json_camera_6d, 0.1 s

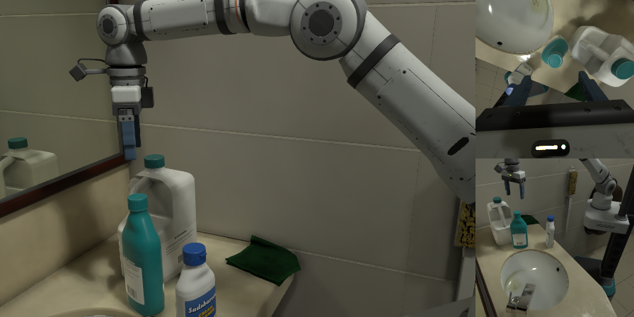R -202 -22 839, 1 96 30, -12 -29 95, 77. Camera 572, -1 -96 -29
{"arm": {"position": [-0.202, -0.022, 0.839], "rotation": [-0.993, 0.046, -0.113, -0.121, -0.293, 0.949], "gripper": 0.077}}

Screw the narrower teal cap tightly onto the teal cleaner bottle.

{"arm": {"position": [-0.202, -0.030, 0.838], "rotation": [-0.993, 0.047, -0.112, -0.121, -0.292, 0.949], "gripper": 0.079}}
